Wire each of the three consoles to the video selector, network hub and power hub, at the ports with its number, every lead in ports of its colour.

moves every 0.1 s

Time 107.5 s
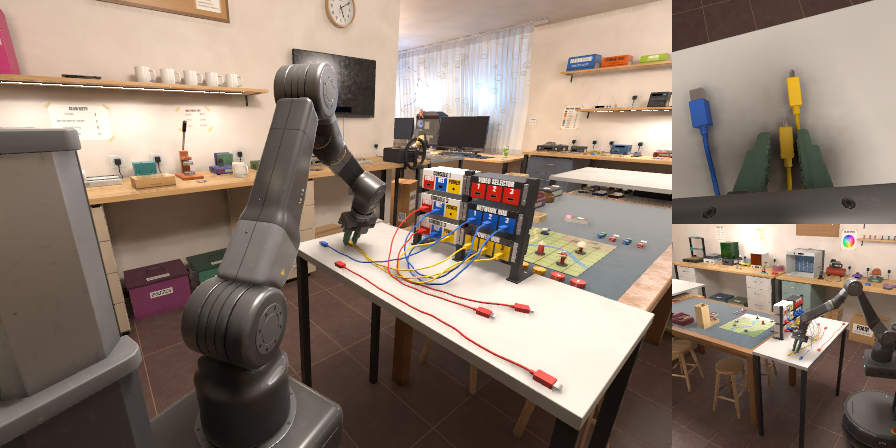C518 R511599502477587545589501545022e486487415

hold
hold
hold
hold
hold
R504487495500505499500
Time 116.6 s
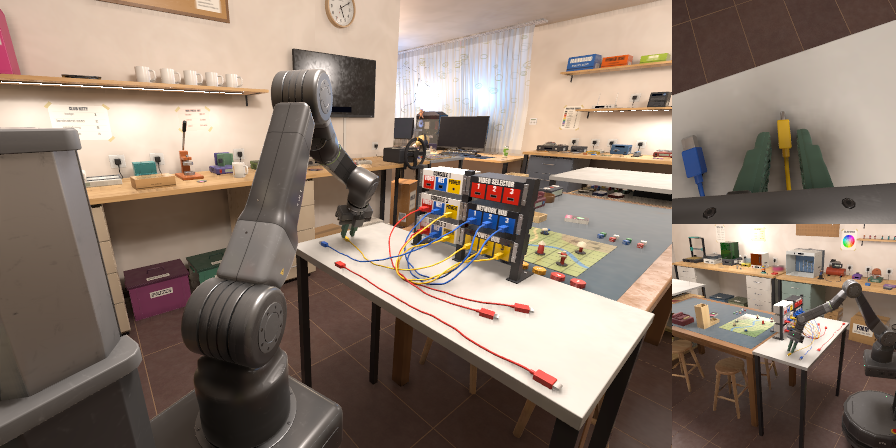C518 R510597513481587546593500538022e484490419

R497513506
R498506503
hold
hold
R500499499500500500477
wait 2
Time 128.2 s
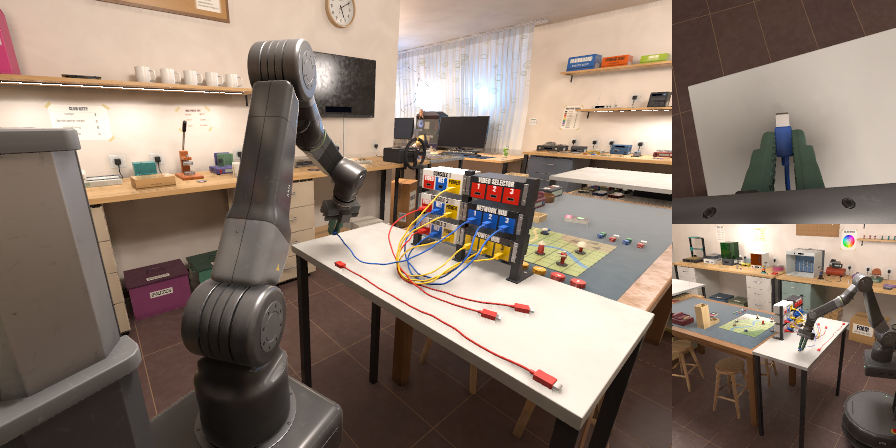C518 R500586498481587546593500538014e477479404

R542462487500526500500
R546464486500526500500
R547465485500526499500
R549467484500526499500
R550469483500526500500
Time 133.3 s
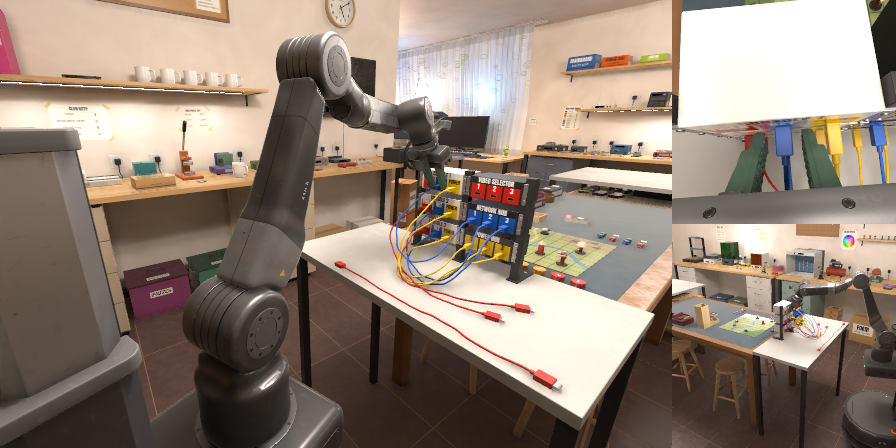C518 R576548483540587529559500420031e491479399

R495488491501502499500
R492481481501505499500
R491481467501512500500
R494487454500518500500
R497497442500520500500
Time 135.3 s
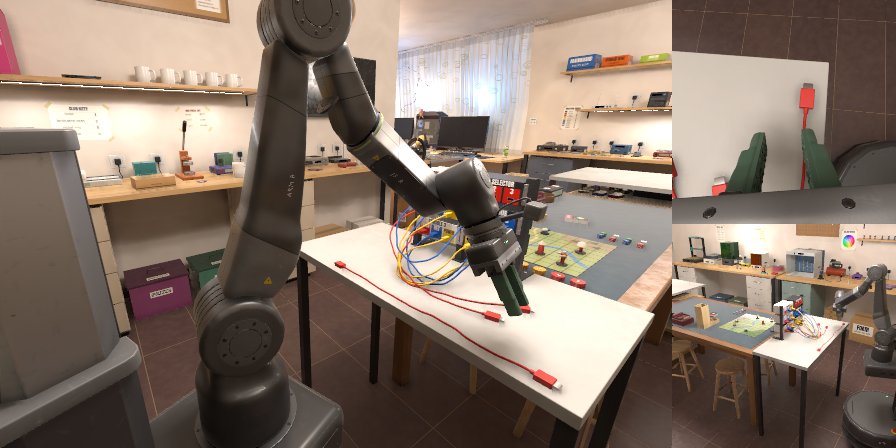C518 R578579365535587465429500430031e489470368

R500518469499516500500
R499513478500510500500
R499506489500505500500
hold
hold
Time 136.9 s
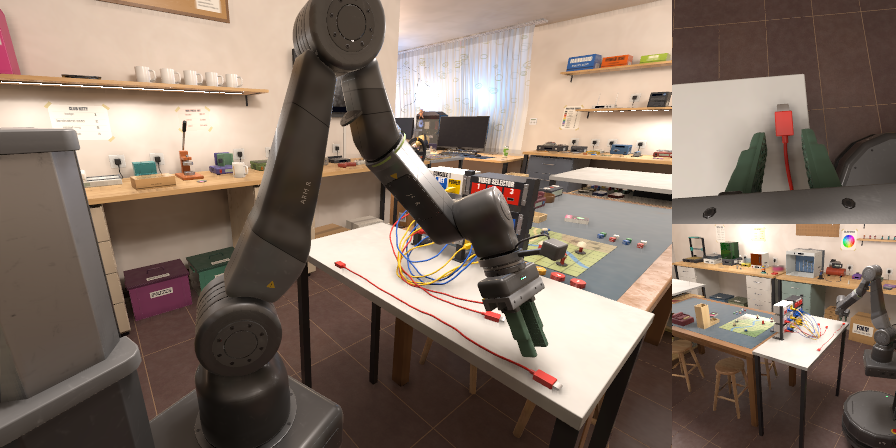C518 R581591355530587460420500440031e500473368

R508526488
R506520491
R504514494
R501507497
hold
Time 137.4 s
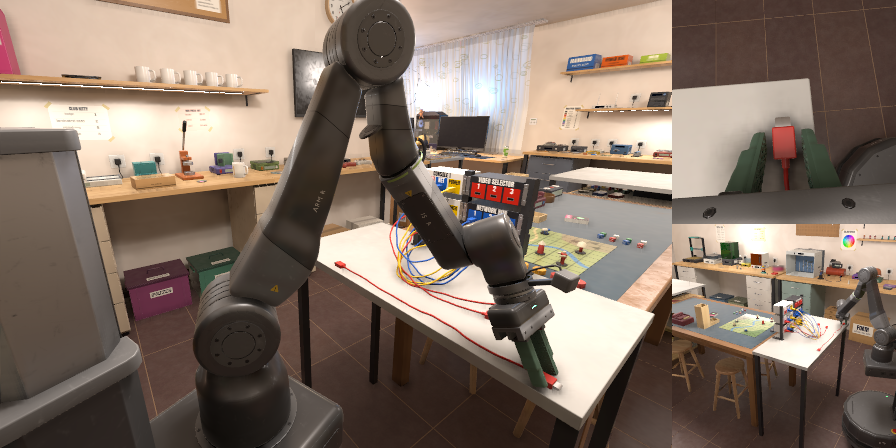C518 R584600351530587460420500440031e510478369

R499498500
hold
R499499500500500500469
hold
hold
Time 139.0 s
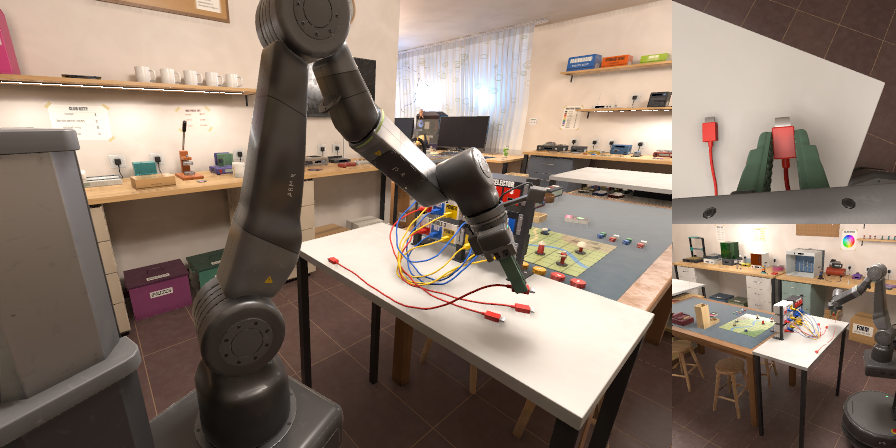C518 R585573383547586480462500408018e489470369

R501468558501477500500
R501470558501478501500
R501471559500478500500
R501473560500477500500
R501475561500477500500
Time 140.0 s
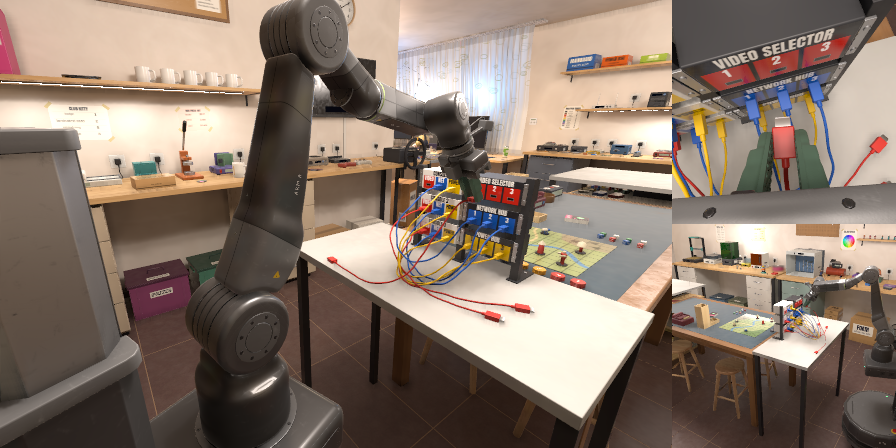C518 R587548447544587523547500411018e488472381

R502497532501483500500
R501499522500488500500
R500499511500493500500
hold
hold
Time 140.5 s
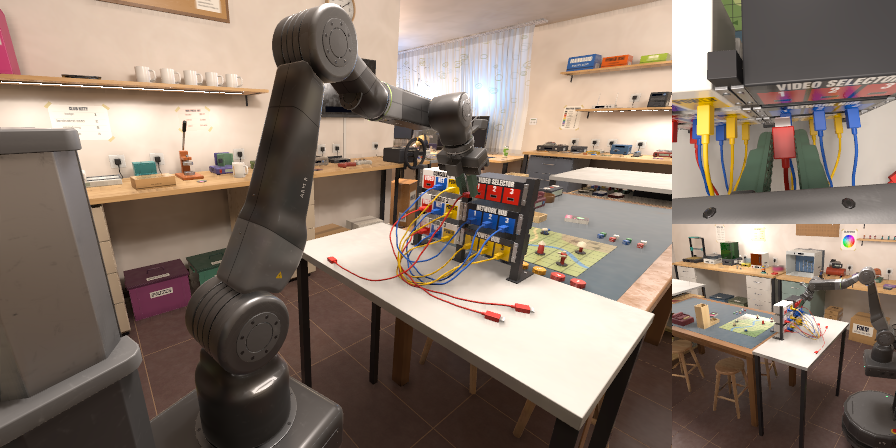C518 R588547456540587530560500420018e492474385

hold
hold
R499500498
hold
hold
R499499499
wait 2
R504499503
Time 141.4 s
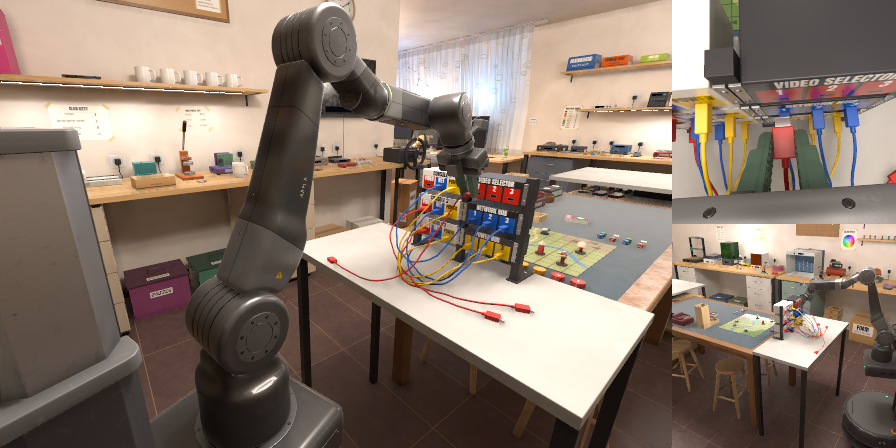C518 R588547455540587530560500420018e492474385

R509499507500501499500
R510500507
R508499506
R509499506
R511499508
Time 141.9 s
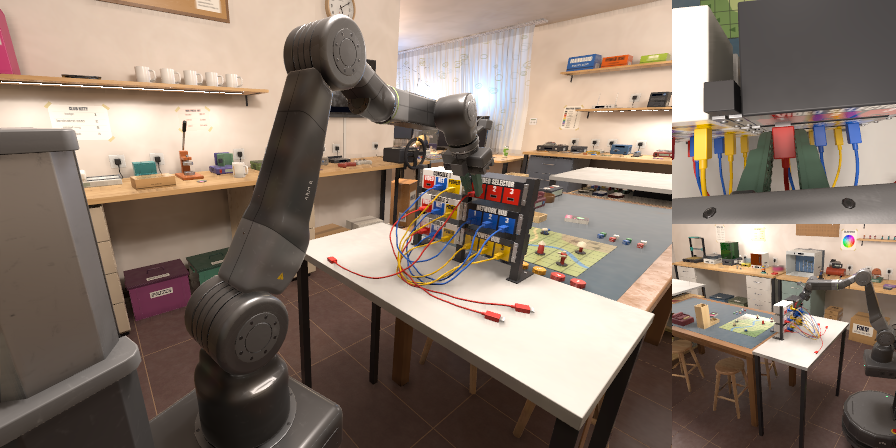C518 R593547459540587529559500419018e496477389

R510499507
hold
R503499502502500498500
R500499500
R499499499
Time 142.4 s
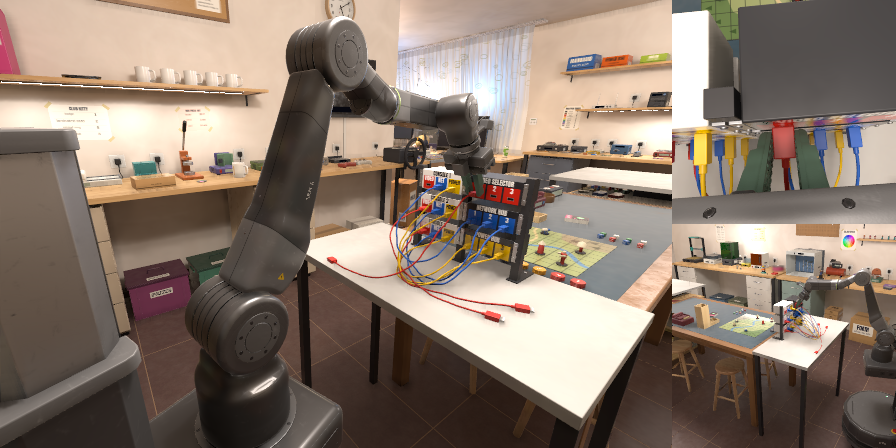C518 R594547459540587529559500420018e497477390

hold
hold
R500499499500500499512
hold
hold
hold
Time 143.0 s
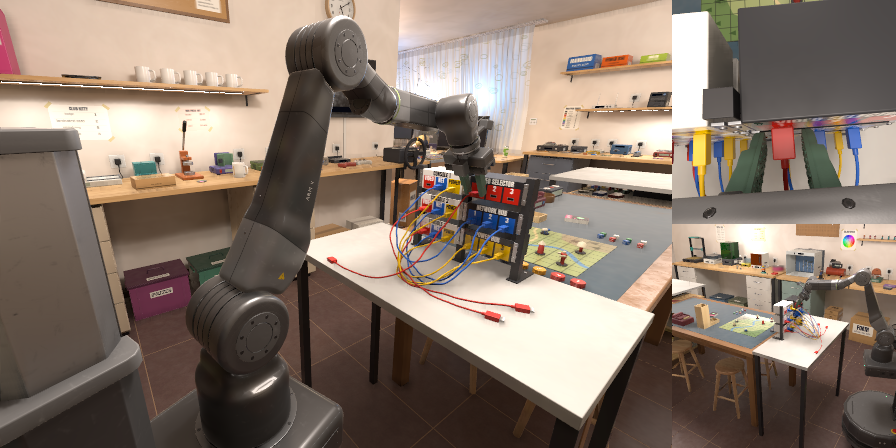C518 R594548459541586529559500420030e496477389

R493495497500499500500
R484487492500497500500
R473482487500492500500
R461482485500485500500
R452487486500479500500
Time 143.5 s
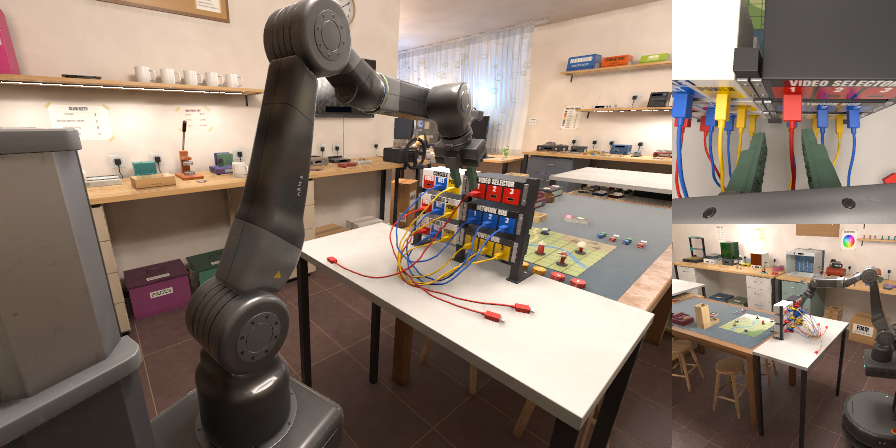C518 R583541454537586535569499428030e488472381

R446495489500478501500
R444505494500478501500
R444513498500477500500
R445519500500477500500
R446523502500478501500
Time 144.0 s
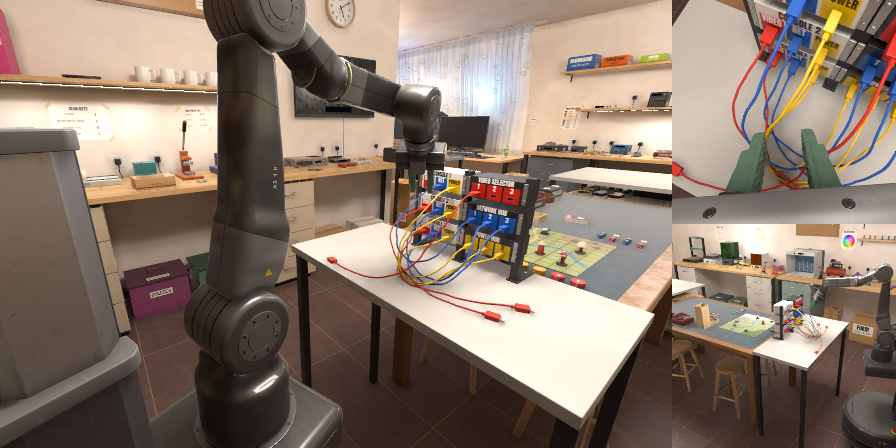C518 R552545452519586547593499464030e473467367

R448526504500478501500
R451528506500478500500
R452531506499478500500
R453533507499478501500
R455534508500478501500
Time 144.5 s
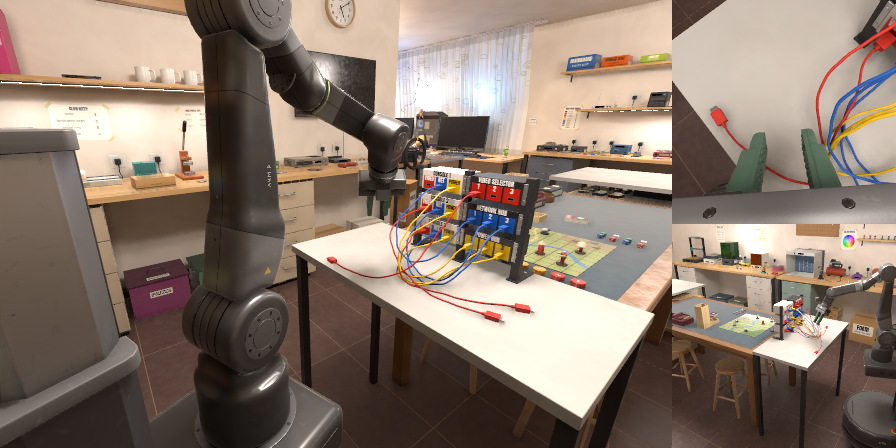C518 R525562455498587550600500505030e470466366

R457536508500478501500
R460535508500478500500
R464533508500477500500
R471528507500480500500
R479523506500486501500
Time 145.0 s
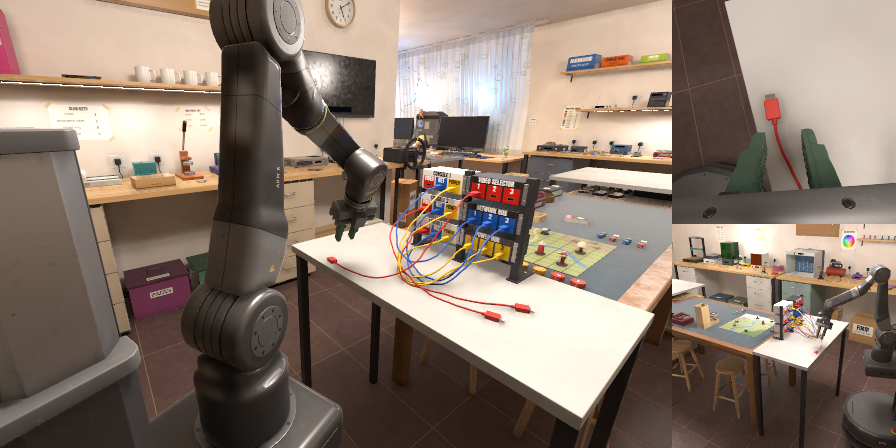C518 R504580460478587545589500545030e474468377

R487515504500492501500
R495506501500496500500
R499500499
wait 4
R500499500
hold
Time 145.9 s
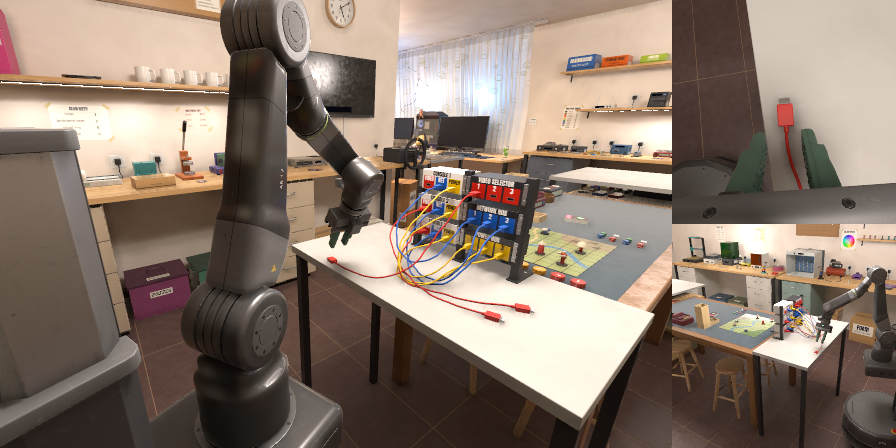C518 R501584461474587543585500552030e475470381

hold
R497512506
R493524512
R491528514
R492526513
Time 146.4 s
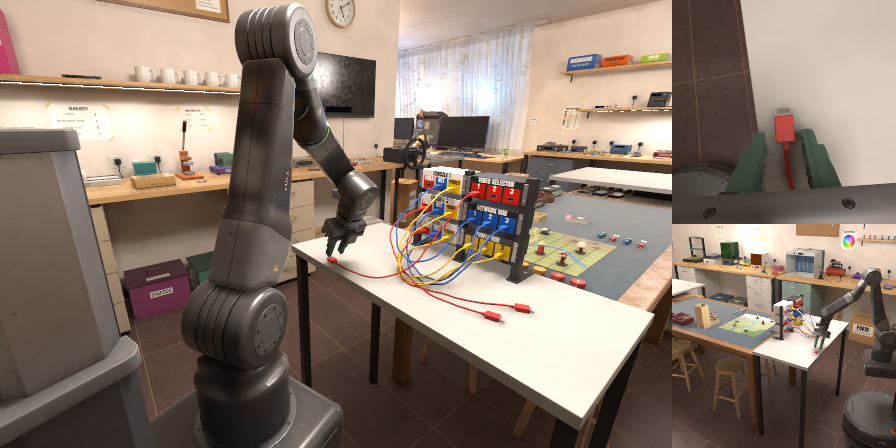C518 R498594466474587542585500552030e477472389

R494520510
R495513507
R497506503
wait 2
R500499499500500500469
hold
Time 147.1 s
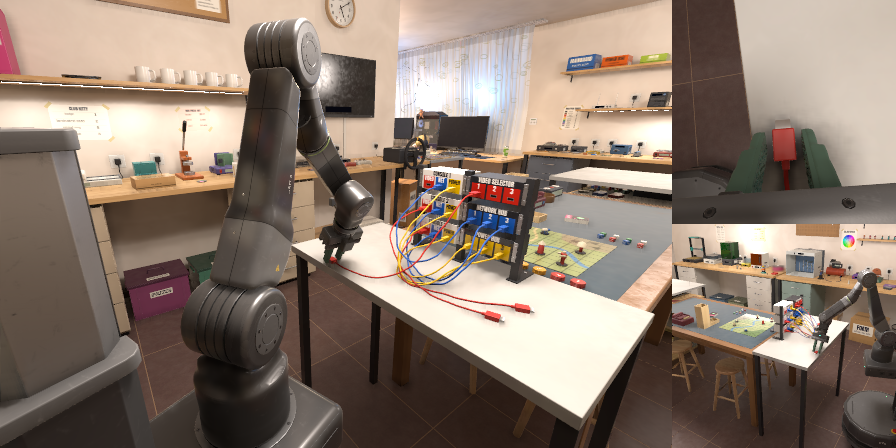C518 R497599469474587542585500552030e479475396

hold
hold
R500500499
hold
hold
hold
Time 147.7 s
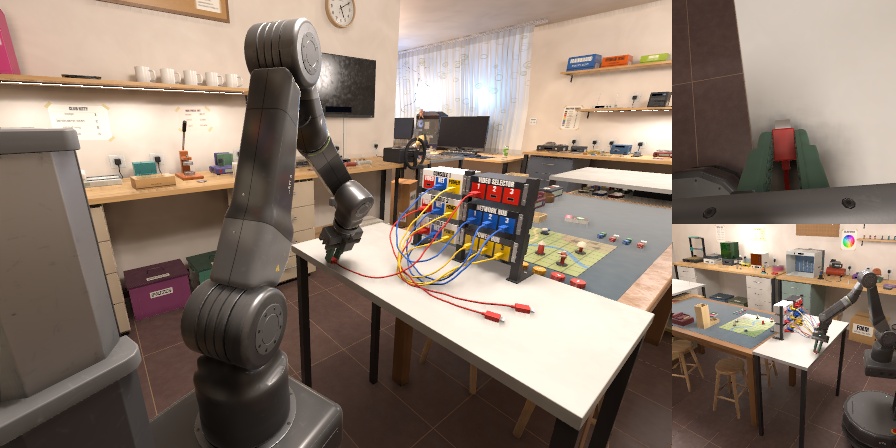C518 R497599469474587542585500552018e479475396

R506487501500506500500
R513474505501512500500
R520464508501519500500
R527459509500525500500
R535455511500527500500
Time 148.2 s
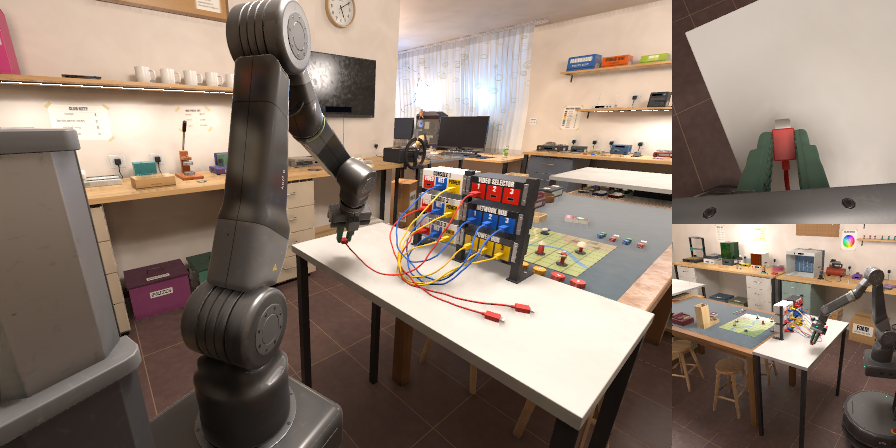C518 R507583473489587549598500522018e475471387

R542453513500528500500
R547454513500528500500
R549456513500528499500
R551459514501528499500
R553463514501528500500
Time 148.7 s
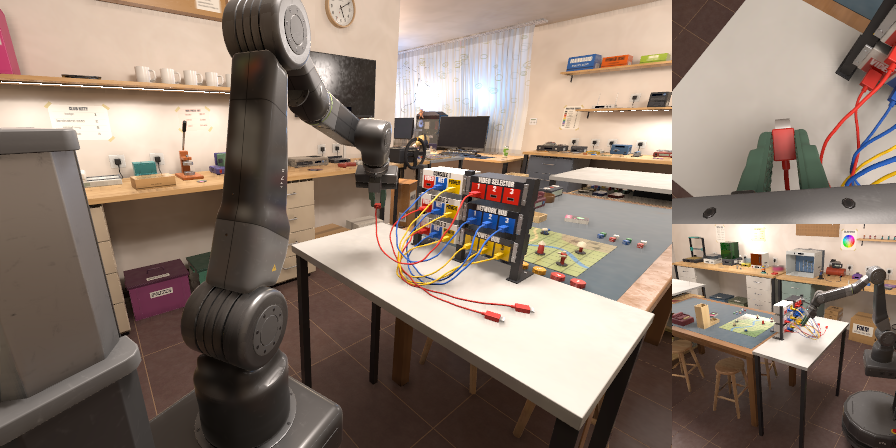C518 R535558481515586548595500469018e475470383

R554468513500528500500
R552473513500528499500
R546480511501528499500
R539487509501527500500
R530494507500522500500
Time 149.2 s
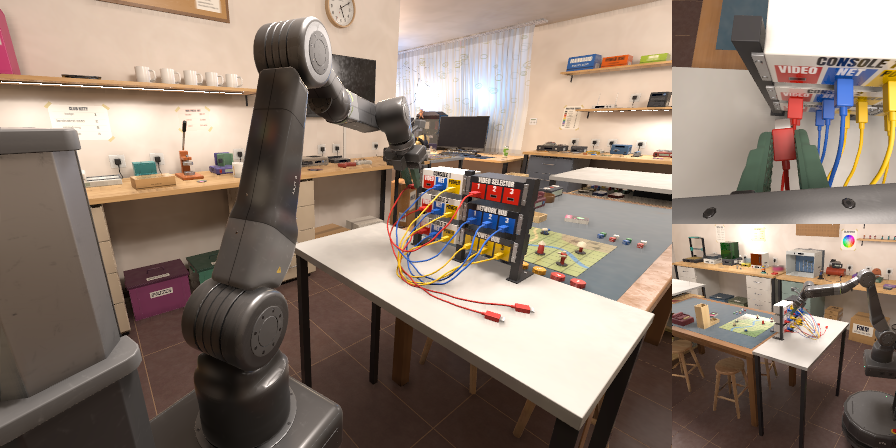C518 R560547487537587534567500426018e483475394

R521499505500515499500
R511500502500507499500
R503499500501502500500
hold
R499499499500500500500
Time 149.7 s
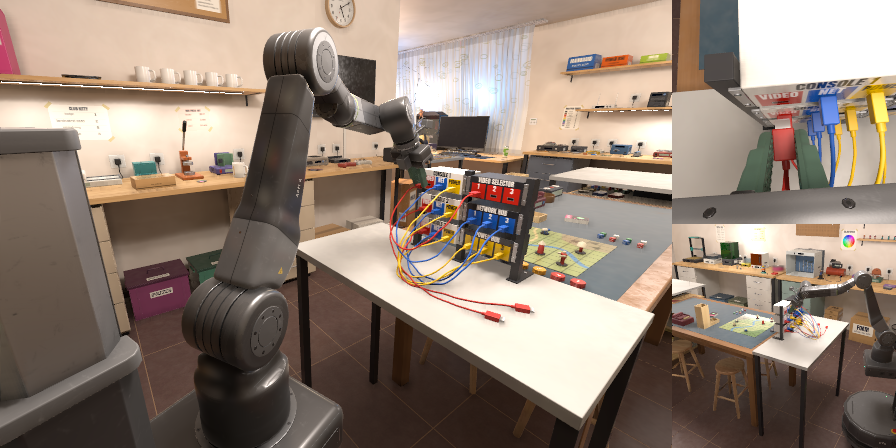C518 R565547488541586530559500419018e486478399

hold
hold
R503500502498500502500
R507501506496499505500
R509502507497499504500
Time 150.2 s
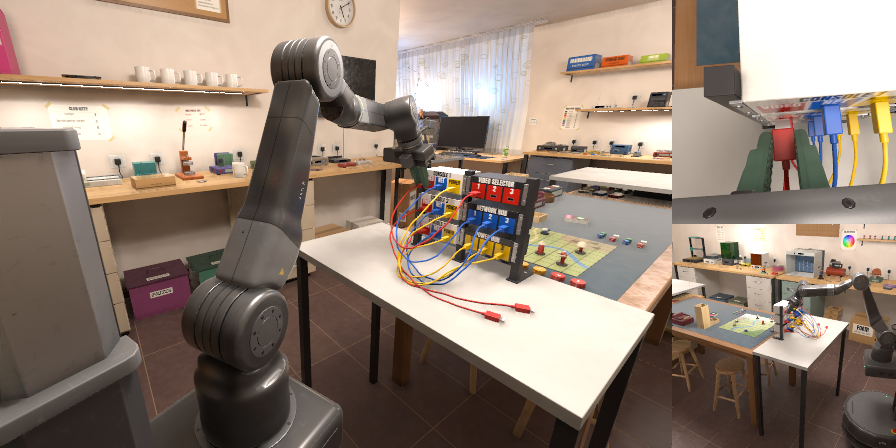C518 R567548490537589527560500420018e488480402

R509500506
R509498506
R512498508
R513498510502500498500
hold
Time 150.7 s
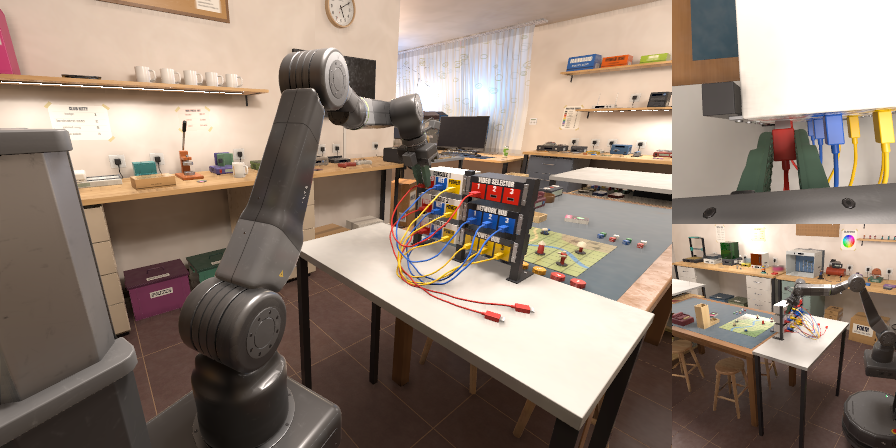C518 R568548491533592523560499420019e491484407

R510499507
R507499505
R506499504
hold
hold
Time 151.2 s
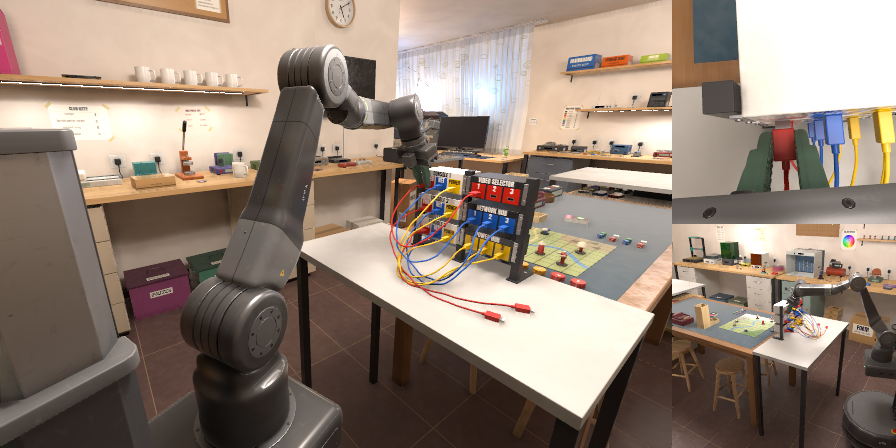C518 R568548491534591525559500420018e491483406

R502499500
R496499496
R491498492
R487498490
R491498493
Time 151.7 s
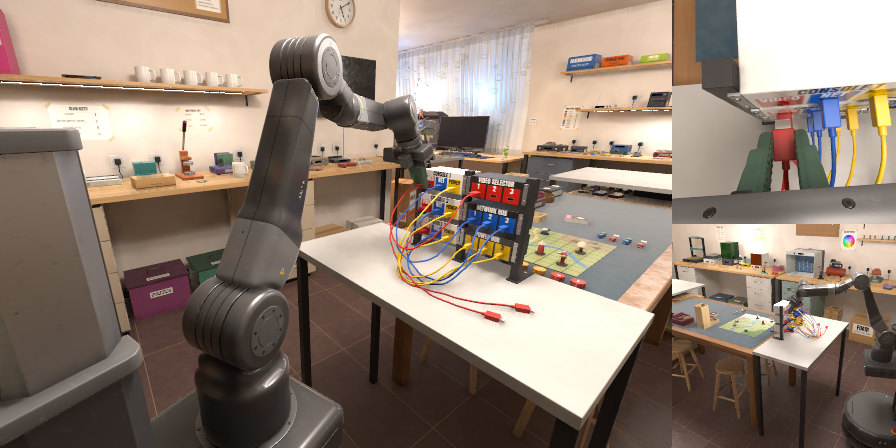C518 R565548488536589527560500420018e487479401

hold
R499500499
hold
R500499499
R504498502502500497500
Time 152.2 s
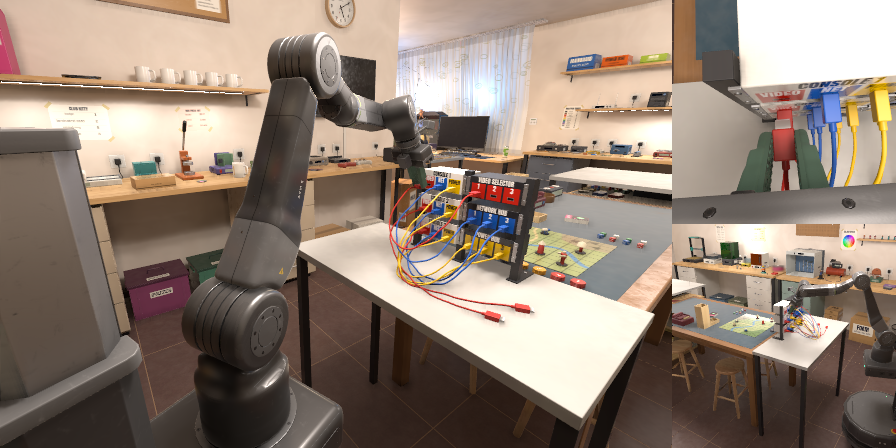C518 R565548488537589527560500420018e487479401

R508498505504500495500
R509498506504500496500
R508499505
R507499505
R506499504
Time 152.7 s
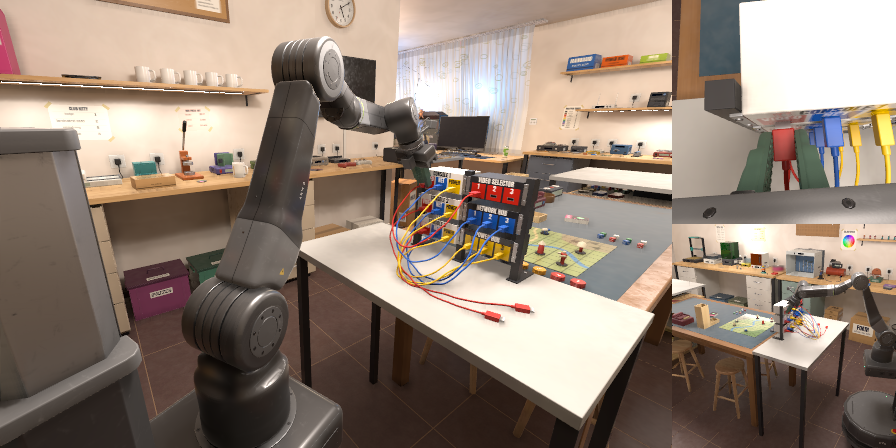C518 R569547491540586530559500420018e488480402

R504499503500500499500
hold
hold
R506499504
R509499506
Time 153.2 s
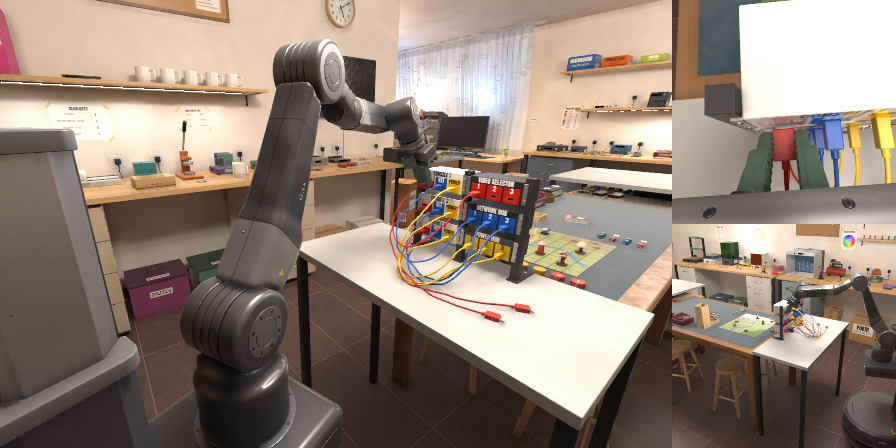C518 R569547492540587529559500420018e489481403

R509499506
hold
R502499502
R499499499
hold
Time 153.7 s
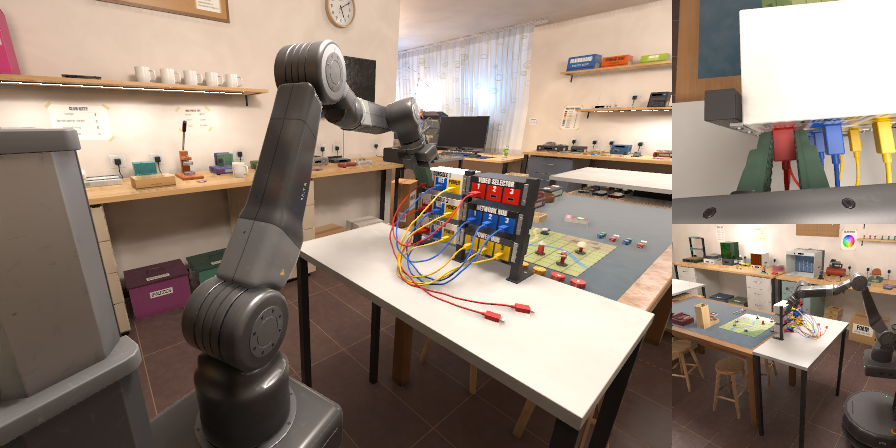C518 R570547492541586530559500420018e489481404

hold
hold
R500499499500500500512
hold
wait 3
R499499499
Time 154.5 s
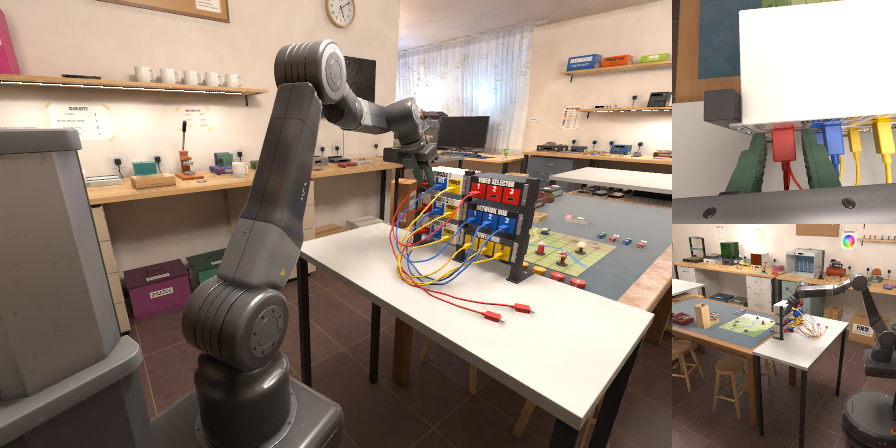C518 R570547492541586530559500420030e489481403

R495495495500501500500
R488487488500502500500
R483480476501507500500
R481480464500514500500
R483485453500518500500
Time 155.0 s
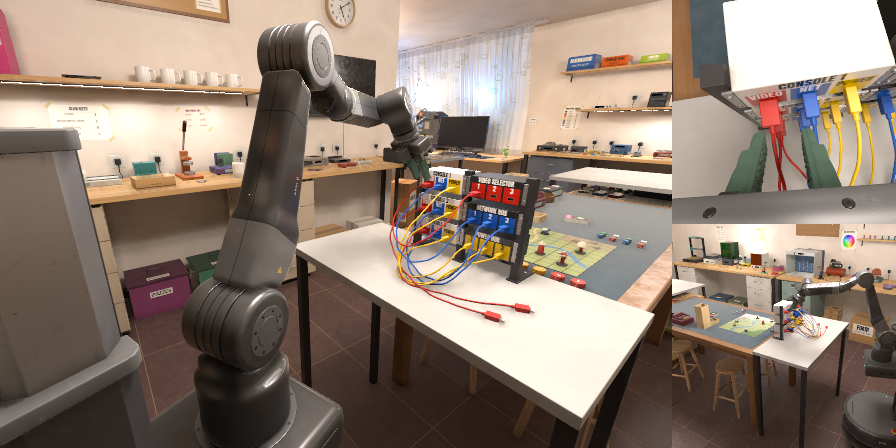C518 R563540482544586525550500413030e483475394

R489493445500519500500
R496501440499519501500
R502509439499519501500
R506517441500519500500
R508521443500519500500
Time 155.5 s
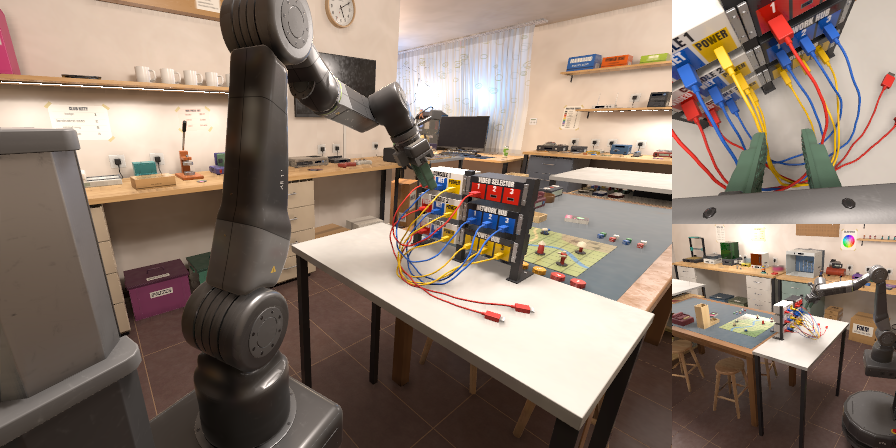C518 R562543451550586508516500401030e476469377

R510525444499520500500
R512528446499520500500
R513531449500519500500
R514534452500519501500
R515536454500519501500
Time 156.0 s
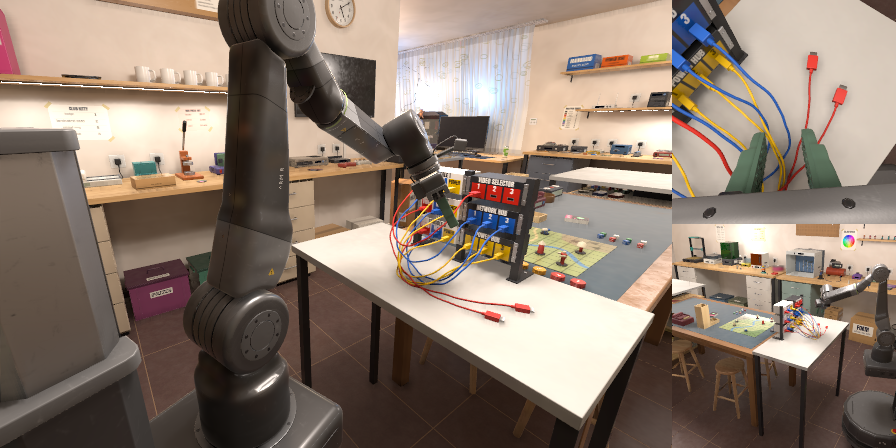C518 R568559421549587489478500402030e478468374

R514539457500519500500
R513539462499519500500
R511536468499519500500
R508531476500516500500
R505525483500512500500
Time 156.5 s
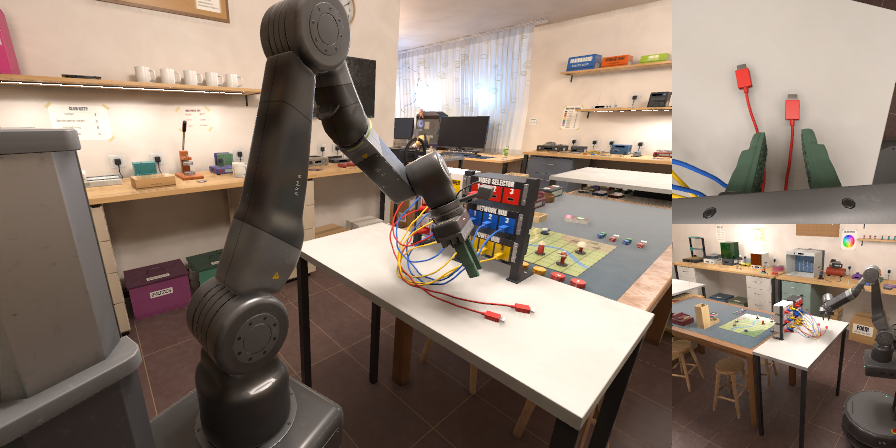C518 R575580402542587473446500416030e490472380

R503517490500508500500
hold
hold
R499499500
hold
hold
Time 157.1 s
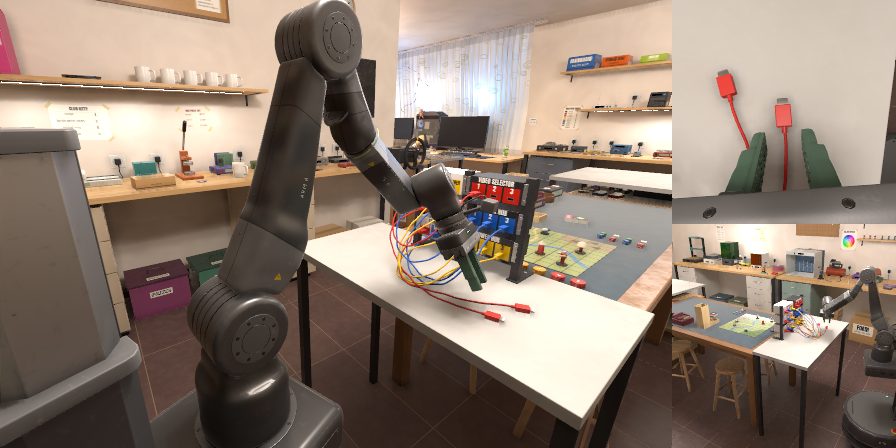C518 R576584400540587470440500420030e494474382

hold
R499499500
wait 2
R505511496500500499500
R510523492
R512528490
R512526491
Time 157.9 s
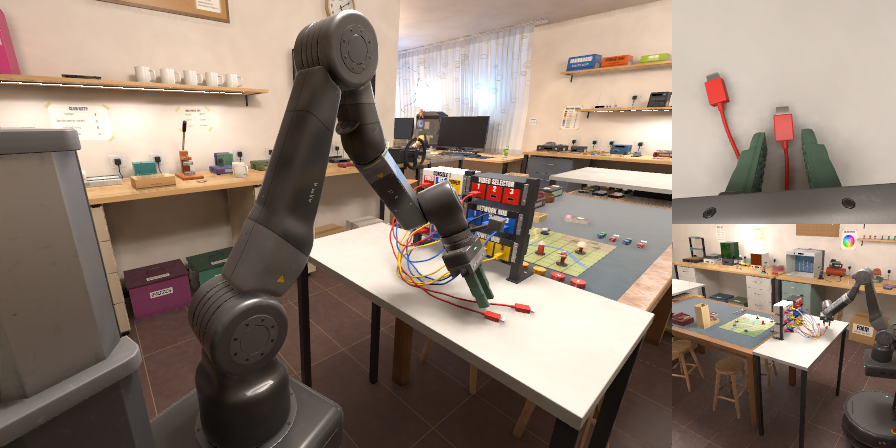C518 R581594397540586470440500420030e500477385

R510520492
R506513495
R502506497
hold
hold
R499499500500500500469
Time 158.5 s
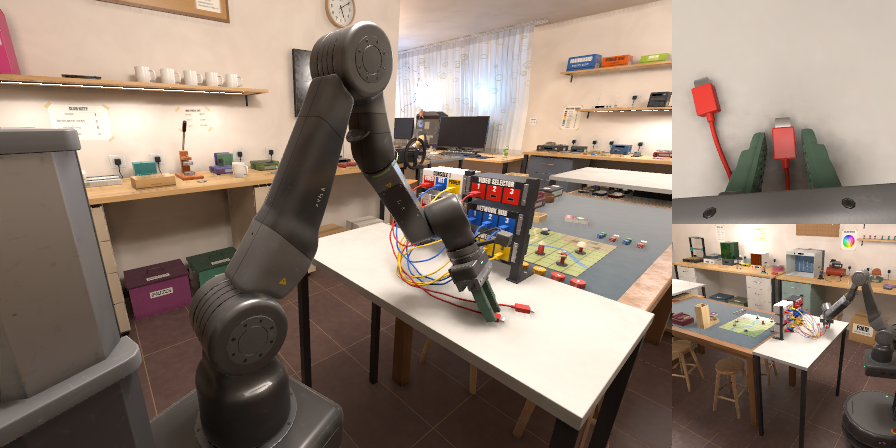C518 R583599395540586470440500420030e506480386

hold
hold
hold
hold
hold
R500487503500495500500
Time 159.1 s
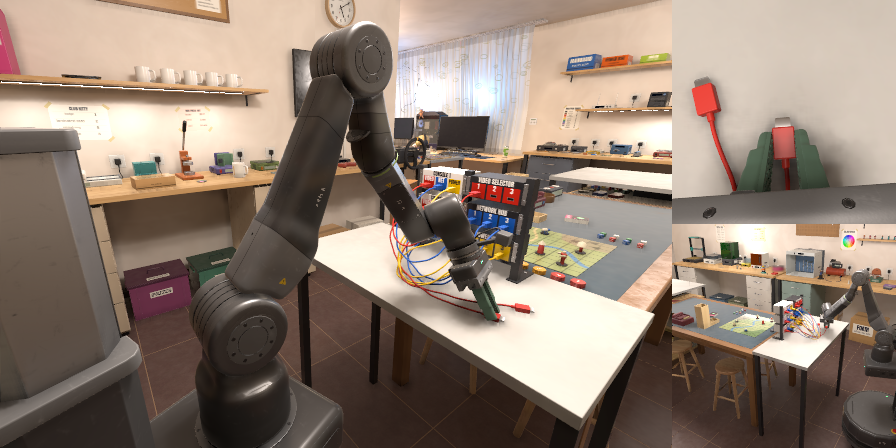C518 R583599395540586470440500420018e506480386

R501472508500490500500
R502460514500484499500
R503456520500479499500
R503455524500476500500
R504456528500476500500
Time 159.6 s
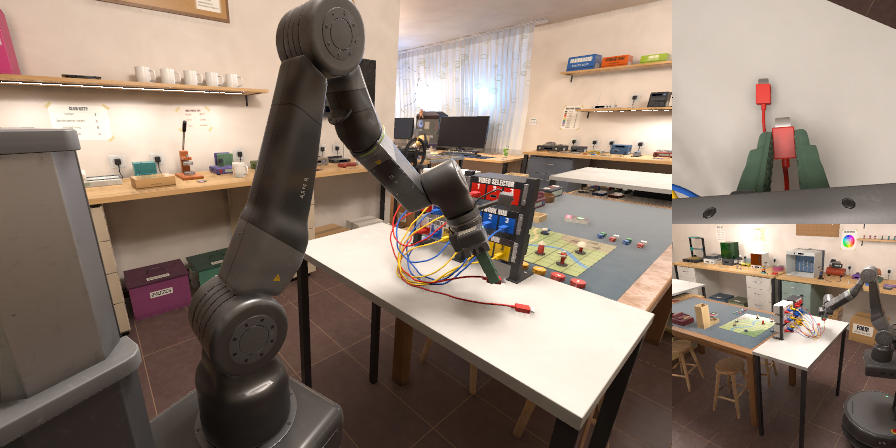C518 R585579404548586485470500405018e493473378

R504458531500476500500
R505460533500476500500
R506462535500476500500
R506464538500476500500
R506468540500476500500
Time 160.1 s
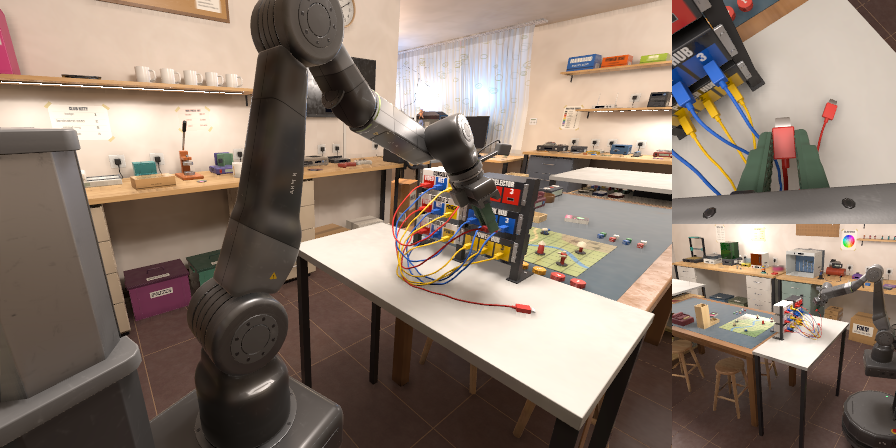C518 R588557423550586508515500401018e486470375

R508471542500476500500
R509478541500476499500
R509485537500477499500
R509492529500481500500
R508497520501487500500
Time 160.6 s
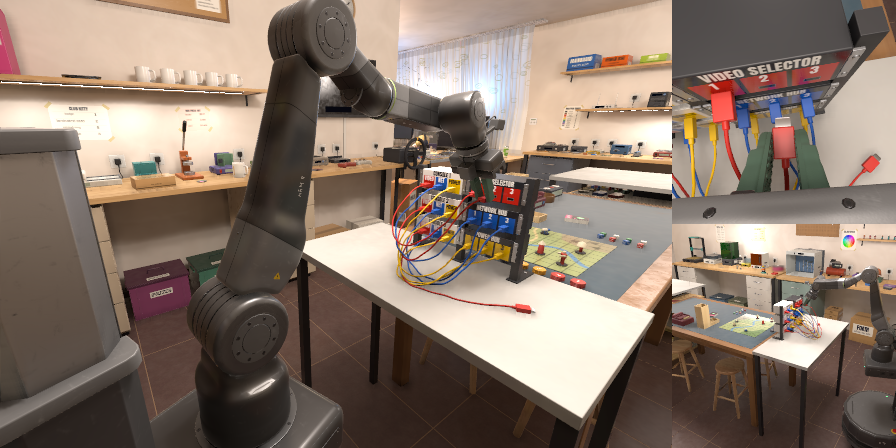C518 R593547444542586527555500416018e492473381

R504500510501494500500
R500499502500498500500
hold
hold
hold
hold
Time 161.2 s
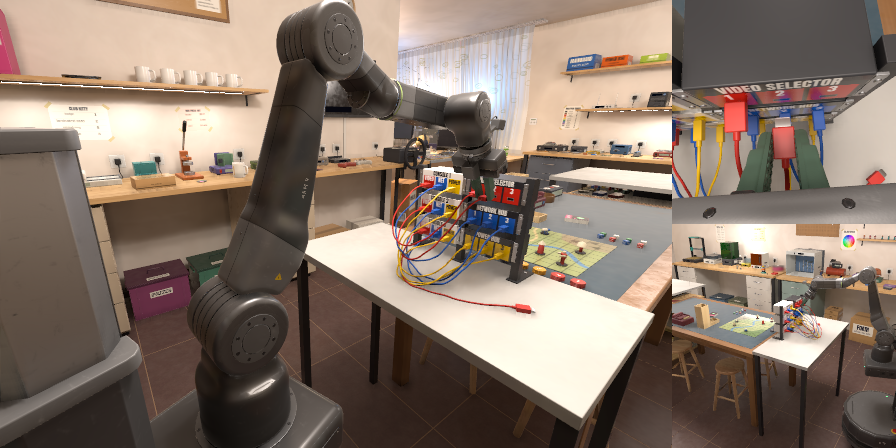C518 R595547446540586530560500420018e494474382

R505500503
R510500506
R510500507
R508499506
R509498507
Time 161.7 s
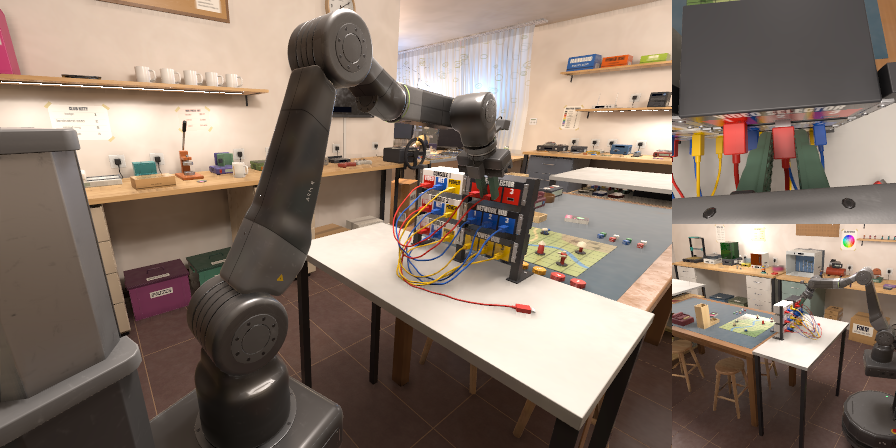C518 R599547449540587530560500420018e498476385

R511500508
R510500507
hold
R503500502
R500500500
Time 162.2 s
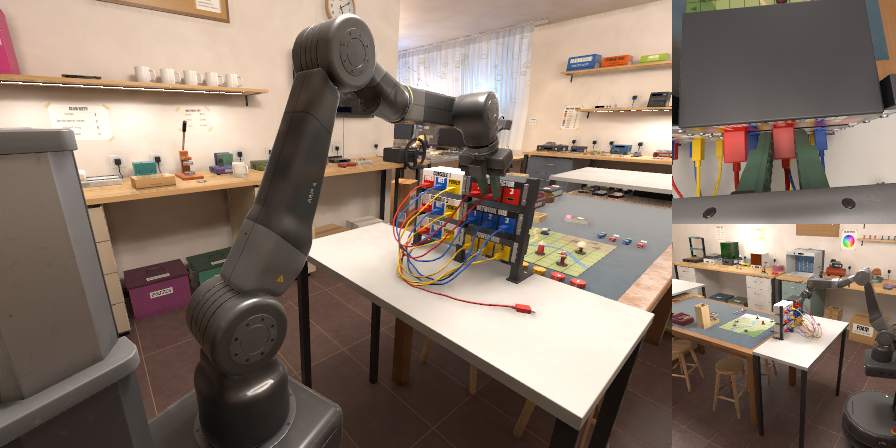C518 R600547450540587530560500420018e500477387

R500500499501501498500
hold
R500500500
hold
R499499499500500500500
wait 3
R499499499500500500512
hold
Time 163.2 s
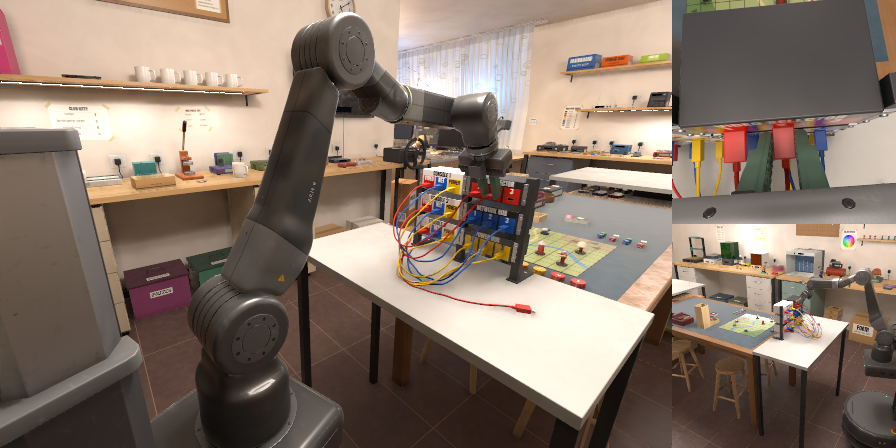C518 R600547450540587530560500420018e499477386

hold
hold
hold
R496491495500502499500
R492481488500505499500
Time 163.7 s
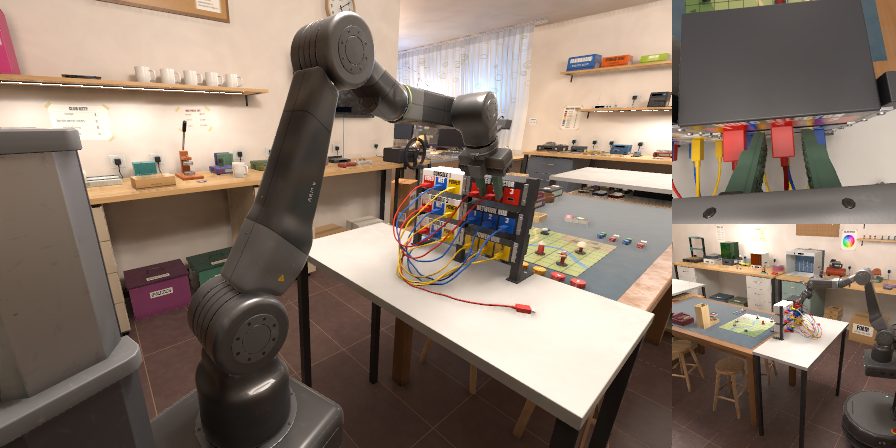C518 R600546449541586529559500419030e498476385

R490483473501511500500
R492493459500519500500
R498510453500523500500
R502526453500524500500
R504538456500524500500
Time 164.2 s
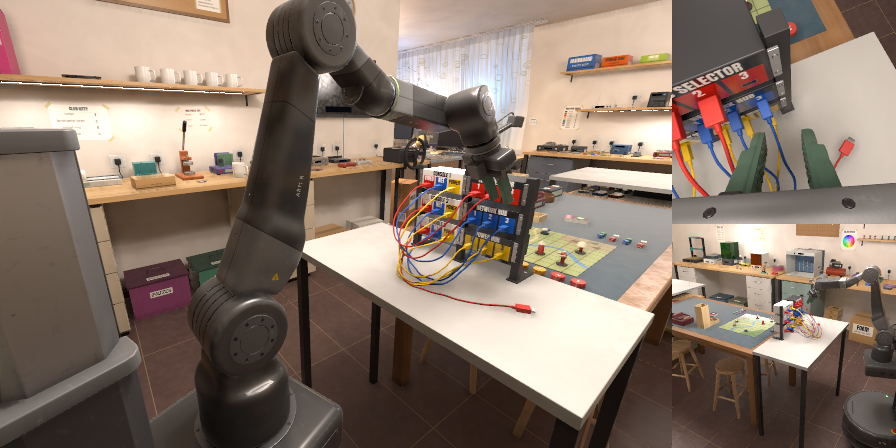C518 R597548429549586514527500404030e491472378

R505542460500524500500
R503545464500524500500
R501547467500524500500
R498545473500524500500
R494541479500523500500
